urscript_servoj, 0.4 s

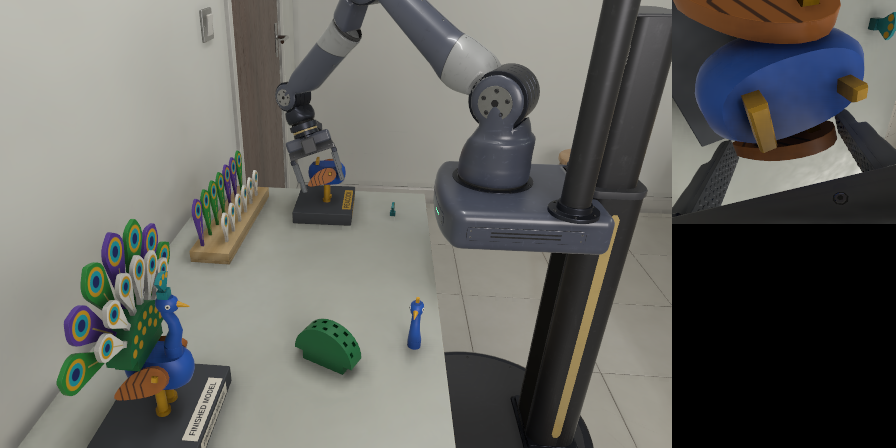R joints 27 61 76 5 68 54, 440 -171 864, -35 27 -90, -94 -15 32, 88. Torso joints 576. Base. Camera 297 1065 1392, 8 -88 -46, -100 -9 0
servoj([0.4700, 1.0687, 1.3272, 0.0920, 1.1934, 0.9411])
rq_move(52)
set_torso([0.576])
set_base([0.000, 0.000, 0.0000])

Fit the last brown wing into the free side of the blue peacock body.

servoj([0.4691, 1.0723, 1.3208, 0.0889, 1.2046, 0.9425])
rq_move(91)
set_base([0.000, 0.000, -0.0004])
